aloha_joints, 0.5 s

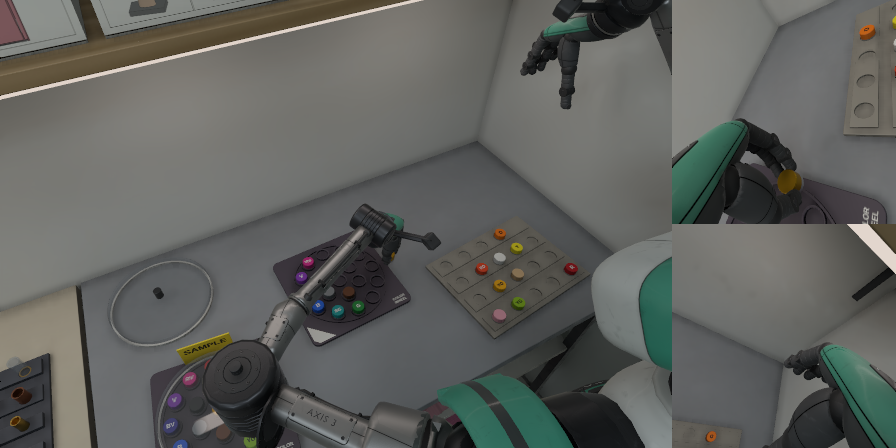R joints 104 22 -42 80 51 -114 36, 570 -133 424, 0 0 -100, 100 0 0, 96, tips 15 -12 123, 21 106 124, 4 106 125, -13 107 122, -28 104 102. L joints 82 56 -78 109 67 -56 22, 541 142 80, 1 0 -100, -84 55 0, 18, tips 15 -29 124, 24 -62 125, 6 -63 125, -10 -42 56, -22 -42 51. Torso joints 225. Base. Camera -14 377 821, 66 -14 -73, -24 -97 -3
[1.433, 0.983, -1.369, 1.894, 1.178, -0.975, 0.381, 0.19, 0.015, -0.029, 0.124, 0.024, -0.062, 0.125, 0.006, -0.063, 0.125, -0.010, -0.042, 0.056, -0.022, -0.042, 0.051, 1.809, 0.380, -0.728, 1.391, 0.895, -1.992, 0.636, 1.00, 0.015, -0.012, 0.123, 0.021, 0.106, 0.124, 0.004, 0.106, 0.125, -0.013, 0.107, 0.122, -0.028, 0.104, 0.102, 0.225, 0.000, 0.000, 0.000]

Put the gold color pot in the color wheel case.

[1.370, 1.184, -1.352, 1.858, 1.286, -0.871, 0.210, 0.03, 0.016, -0.044, 0.119, 0.023, -0.054, 0.123, 0.006, -0.056, 0.122, -0.011, -0.043, 0.055, -0.021, -0.042, 0.051, 1.807, 0.381, -0.728, 1.393, 0.894, -1.992, 0.636, 1.00, 0.015, -0.012, 0.123, 0.021, 0.106, 0.124, 0.004, 0.106, 0.125, -0.013, 0.107, 0.122, -0.028, 0.104, 0.102, 0.225, 0.000, 0.000, 0.000]
